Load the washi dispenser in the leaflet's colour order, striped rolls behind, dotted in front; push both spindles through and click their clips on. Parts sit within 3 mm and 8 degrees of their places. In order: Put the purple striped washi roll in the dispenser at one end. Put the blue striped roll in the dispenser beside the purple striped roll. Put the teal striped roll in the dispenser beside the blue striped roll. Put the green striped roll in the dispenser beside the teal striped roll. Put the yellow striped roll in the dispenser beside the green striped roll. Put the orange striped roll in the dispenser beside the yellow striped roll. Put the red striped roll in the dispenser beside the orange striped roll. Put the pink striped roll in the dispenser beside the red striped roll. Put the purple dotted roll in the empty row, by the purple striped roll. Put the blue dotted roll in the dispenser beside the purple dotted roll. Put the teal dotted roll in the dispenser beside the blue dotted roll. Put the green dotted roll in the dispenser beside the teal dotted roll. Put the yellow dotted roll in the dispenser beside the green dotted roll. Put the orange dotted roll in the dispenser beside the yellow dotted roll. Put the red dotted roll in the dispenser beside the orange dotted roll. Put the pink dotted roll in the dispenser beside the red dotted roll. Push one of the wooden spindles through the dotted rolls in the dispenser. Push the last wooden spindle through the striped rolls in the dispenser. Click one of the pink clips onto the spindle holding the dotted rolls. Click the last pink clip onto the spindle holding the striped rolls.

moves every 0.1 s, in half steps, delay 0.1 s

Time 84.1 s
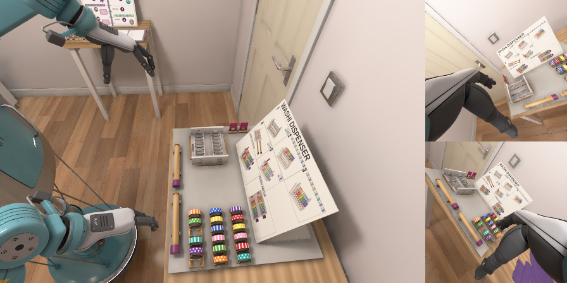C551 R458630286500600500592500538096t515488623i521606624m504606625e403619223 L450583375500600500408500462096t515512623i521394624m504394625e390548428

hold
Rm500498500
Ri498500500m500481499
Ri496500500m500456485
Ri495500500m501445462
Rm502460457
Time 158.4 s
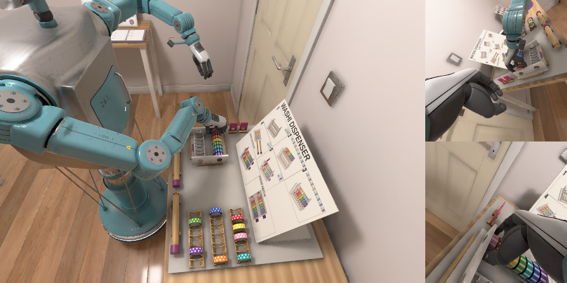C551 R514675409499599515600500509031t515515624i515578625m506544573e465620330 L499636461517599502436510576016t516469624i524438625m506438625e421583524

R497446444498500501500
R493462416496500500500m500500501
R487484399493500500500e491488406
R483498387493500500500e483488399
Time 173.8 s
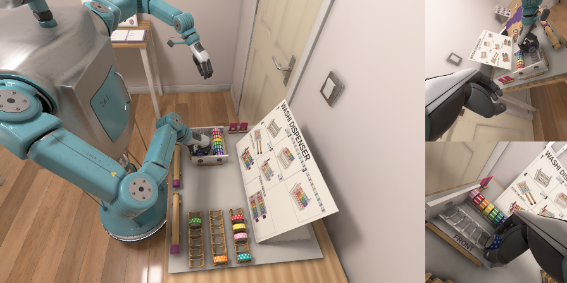C551 R497678380500600500600500509026t514518624i514574625m506545563e460621306 L499636461517599502436509576016t516469624i524438625m506438625e421583524

Rm500499506
Rt501498500i501503500
R500498500m500500506
R500484500m500500506
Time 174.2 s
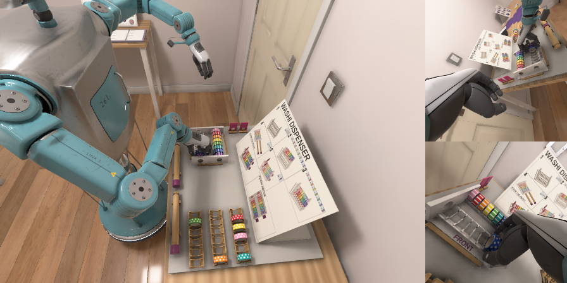C551 R497678380500600500600500509031t515515624i515578625m506544569e460621306 L499636461517599502436509576016t516469624i523438625m506438625e421583524

R501468497m500500505
R505454485
R511448471e507468468
R523464440e497466446
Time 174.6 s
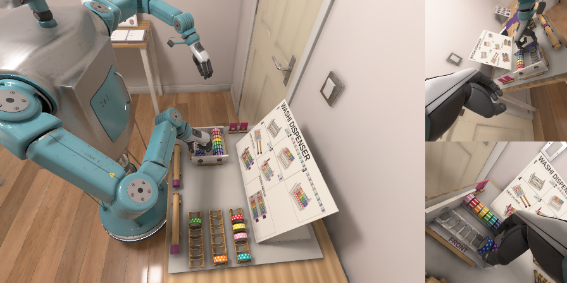C551 R498669377500600500600500509031t515515624i515578625m506544574e461617302 L499636461517599502436510576016t516469624i524438625m506438625e421583524

R533486414e481468428
R538498399e470470420
R541498395e465468423
R541500395e461468430
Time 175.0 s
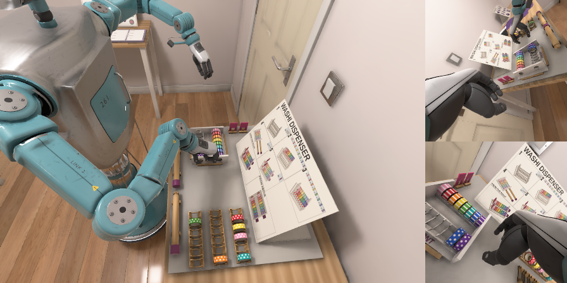C551 R505667357500600500600500509031t515515624i515578625m506544574e455610286 L499636461517599502436509576016t516469624i524438625m506438625e421583524

R541500395e459468438
R541500395e462468446
R541500395e463470452
R539500396e467472459
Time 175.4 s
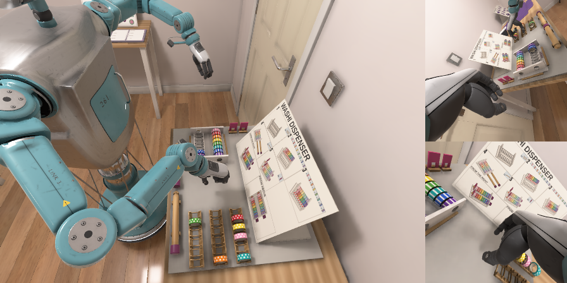C551 R514667335500600500600500509031t515515624i515578625m506544574e447603275 L499636461517599502436510576016t516469624i524438625m506438625e421583524

R540500393e471474466
R540500393e475476473
R541500395e478478478
R539500396e486482485
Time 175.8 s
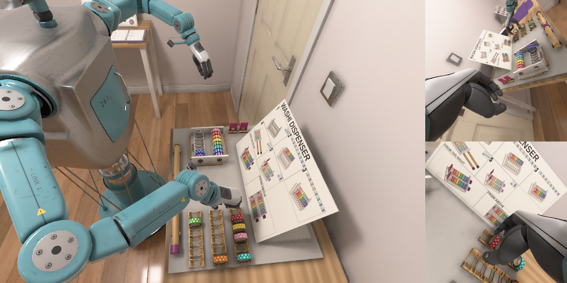C551 R522667313500600500600500509031t515515624i515578625m506544574e442598269 L499636461517598502436510576016t516469624i524438625m506438625e421583524

R539500396e492484491
R541500395
R539502401
R531516419
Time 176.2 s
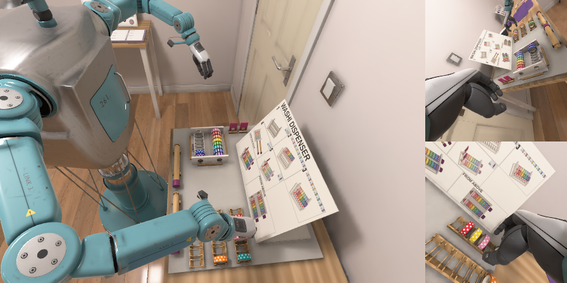C551 R530667293499600500600501509031t515515624i515578625m506544574e441596268 L499636461517599502436509576016t516469624i523438625m506438625e421583524

R523528440
R512532465
R506526487
R501516497
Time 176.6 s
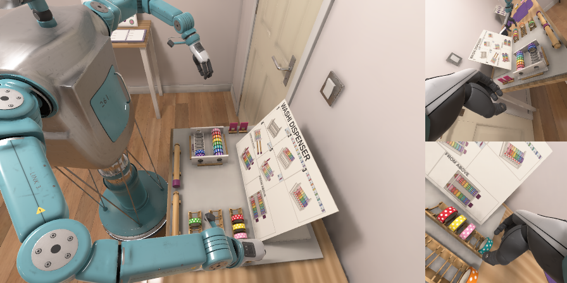C551 R534672283500600500600500509031t515515624i515578625m506544574e443598270 L499636461517599502436509576016t516469624i524438625m506438625e421583524

hold
hold
R500512500
R500524500
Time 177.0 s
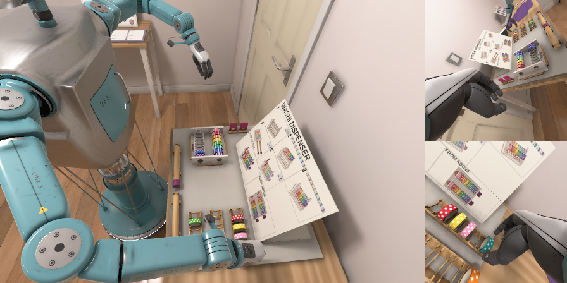C551 R534674283500600500600500509031t515515624i515578625m506544574e444599271 L499636461517599502436509576016t516469624i523438625m506438625e421583524

R500530500
R500526500t500503500i500497500
R501518502t500509500i500492500
R500510500t500502500i500499500
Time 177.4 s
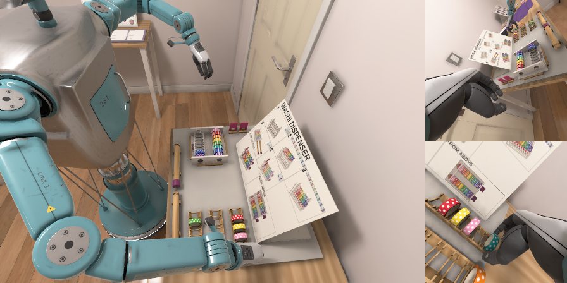C551 R534680283500600500600500509026t515518625i515575625m506544574e445602273 L499636461517599502436509576016t516469624i524438625m506438625e421583524

Rt500506499i500495499m500500499
R500502500t501510498i501490498m500500497
Rt501513498i501486498
Ri501488498m500500497
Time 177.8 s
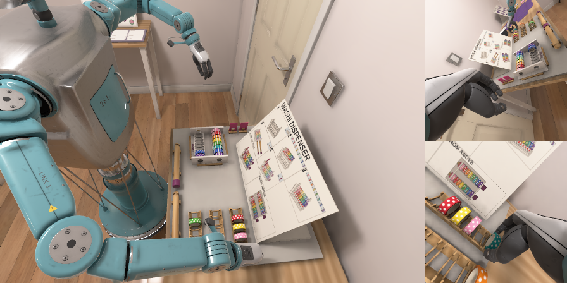C551 R534680283500600500600500509021t516521624i515572625m506544571e445602273 L499636461517599502436509576016t516469624i524438625m506438625e421583524

R500498500t500513498i501488498m500500497
R500484500m500500497
R500464500m500500497
R498438504m500500497
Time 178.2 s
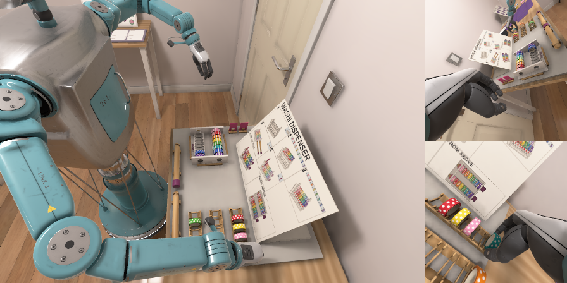C551 R534677283500600500600500509020t515522624i515572625m506544568e444601271 L499636461517599502436509576016t516469624i524438625m506438625e421583524

R495422512e483458475
R487436538497502499500i502487497m500500497
R477462567496500500500
R467484591493500500500
